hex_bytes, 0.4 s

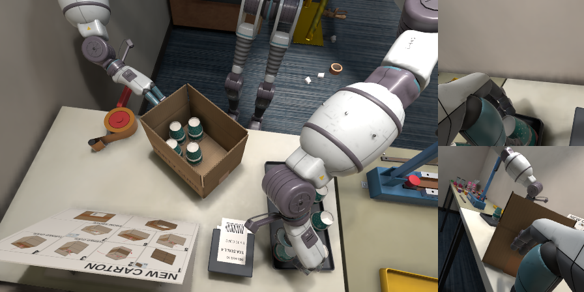R -195 706 521, 41 89 -18, 62 -42 -67, 110, tips 22 -7 153, 30 123 155, 6 124 154. L 213 689 38, -1 100 0, -67 -1 75, 44, tips 22 -26 153, 30 -91 155, 6 -90 155. Base. Camera 784, 3 89 45, 100 -3 0

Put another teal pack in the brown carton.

8008008008008008001238008008008008008008008008007FD7FD846800800800CAA80D7B17EC7F481C7F77FF7FE7F8800800800
